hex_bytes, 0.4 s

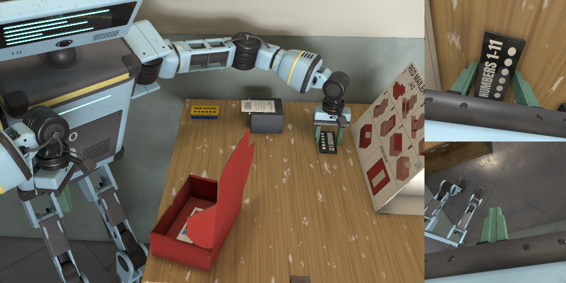R -335 719 779, 1 100 -2, -14 -2 -99, 0. L 373 905 1283, 0 100 0, -99 0 12, 58. Base. Camera 917, -1 58 82, 100 1 0

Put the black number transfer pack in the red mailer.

800800800800800800F9A8087FE76E7F77EC7F98CB800800800
